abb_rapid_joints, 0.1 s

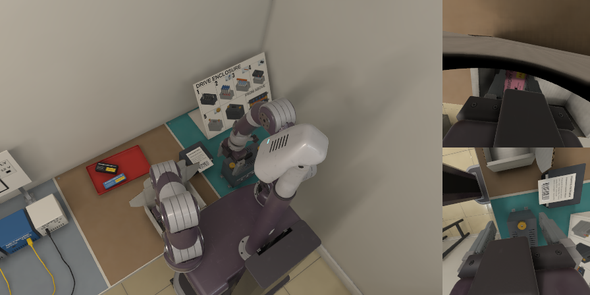R joints 7 -14 61 111 24 25 -120, 295 -179 1007, 0 17 -99, 100 1 1, 94. L joints -16 13 90 74 34 -4 -19, 310 127 823, 12 1 -99, -2 -100 -1, 43. Torso joints 804. Base. Camera -216 364 2284, 39 -37 -84, -59 -81 9
T_ROB_R: MoveAbsJ [7.0,-14.1,60.6,111.4,24.0,24.9,-119.5], vmax, fine, tool0;
T_ROB_R: g_MoveTo 94.0;
T_ROB_L: MoveAbsJ [-15.7,12.7,90.0,74.0,33.8,-3.8,-19.1], vmax, fine, tool0;
T_ROB_L: g_MoveTo 42.8;
Set_torso [804.2];
Set_base [0.0,0.0,0.0];

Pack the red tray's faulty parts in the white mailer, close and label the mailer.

T_ROB_L: MoveAbsJ [-15.5,12.5,91.4,72.6,33.4,-3.8,-18.9], vmax, fine, tool0;
T_ROB_L: g_MoveTo 33.0;
